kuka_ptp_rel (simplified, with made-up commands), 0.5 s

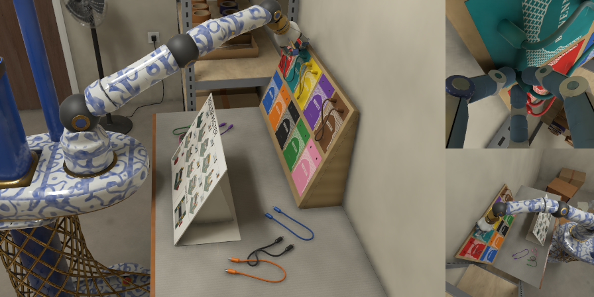R joints -10 62 46 32 -32 49 -123, 778 350 338, 55 46 -70, -80 53 -28, 10, tips 0 -14 147, 11 5 147, -12 5 147. Torso joints 585. Base. Camera 329 -1131 963, 10 81 -57, 99 -12 -1

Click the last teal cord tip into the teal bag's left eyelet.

PTP_REL {A1 -0.99, A2 1.34, A3 0.13, A4 -3.25, A5 0.08, A6 1.43, A7 -1.19}
GRIP(0.0)
